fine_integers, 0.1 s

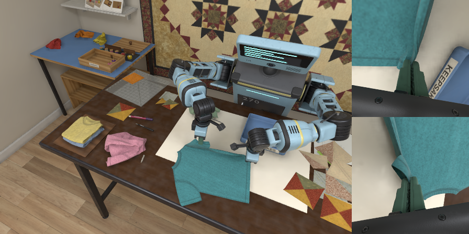R 565 -177 96, 0 0 -100, 97 22 0, 3. L 503 41 39, -33 -8 -94, -92 -21 34, 2. Base. Camera 1242 58 900, -65 -35 -68, -46 89 -1
56539,-17710,9591,-19547,-24525,6,260,50300,4115,3924,22309,-17798,-3104,244,0,0,0

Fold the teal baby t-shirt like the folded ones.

58583,-17312,9291,-19560,-24557,-39,0,50698,4189,3787,21739,-17353,-3713,0,-5,-10,0
